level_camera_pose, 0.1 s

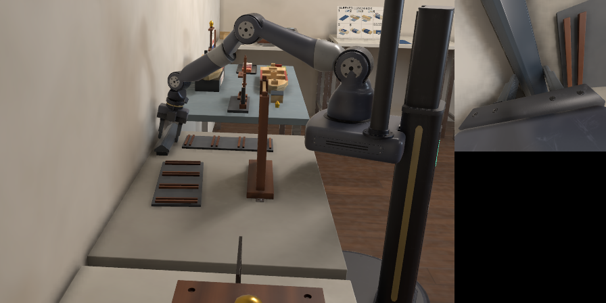R -212 610 1879, -20 98 1, 98 20 -6, 54. Base. Camera 635, 1 33 94, 100 -2 0
R447652720480598501598520494054 B500500500

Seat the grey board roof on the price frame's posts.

R448651719480598501598520494044
